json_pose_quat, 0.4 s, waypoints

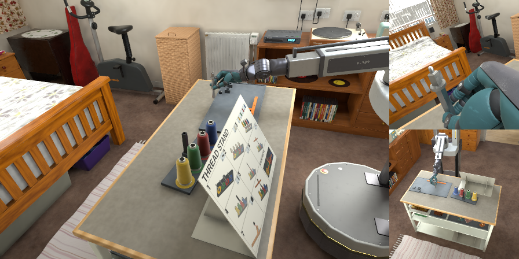R 821 174 160, 64 58 -51, 70 -72 6, 5, tips 15 38 122, 23 59 122, 5 57 123, -8 29 64, -17 31 56. Base. Camera 496 1202 703, 32 -74 -59, -94 -34 -8
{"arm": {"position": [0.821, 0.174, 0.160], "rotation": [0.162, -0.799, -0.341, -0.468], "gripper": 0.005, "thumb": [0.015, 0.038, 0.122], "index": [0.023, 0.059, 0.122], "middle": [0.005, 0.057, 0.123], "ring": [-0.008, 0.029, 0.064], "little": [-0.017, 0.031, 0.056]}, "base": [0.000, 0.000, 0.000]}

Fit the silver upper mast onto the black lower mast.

{"arm": {"position": [0.824, 0.274, 0.177], "rotation": [0.211, -0.749, -0.445, -0.444], "gripper": 0.000, "thumb": [0.014, 0.054, 0.115], "index": [0.022, 0.052, 0.120], "middle": [0.006, 0.046, 0.118], "ring": [-0.008, 0.028, 0.064], "little": [-0.017, 0.031, 0.057]}}
